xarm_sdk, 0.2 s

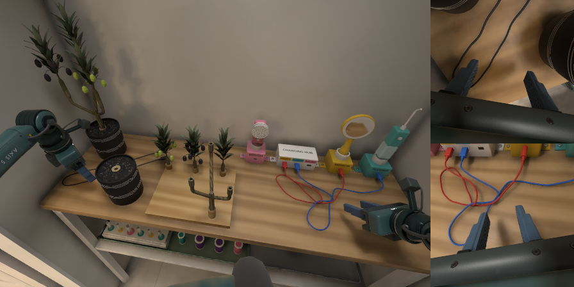R 480 -330 59, 69 24 -68, 32 -95 -1, 42. L 488 482 66, 12 -9 -99, -61 -80 0, 73. Base. Head 8 42. Camera 112 12 579, 73 11 -67, 14 -99 0
right.set_servo_cartesian([479.9, -330.3, 59.1, -179.4, -47.4, 18.4])
right.set_gripper_position(322)
left.set_servo_cartesian([487.8, 482.4, 65.9, 179.9, -8.8, -37.3])
left.set_gripper_position(564)
base.move(0.0, 0.0, 0.0)
head.move(8.2, 42.1)

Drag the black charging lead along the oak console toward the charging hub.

right.set_servo_cartesian([479.8, -330.3, 59.1, -179.4, -47.4, 18.4])
left.set_servo_cartesian([493.0, 483.2, 55.1, 180.0, -8.4, -39.4])
base.move(0.1, 0.3, 0.0)
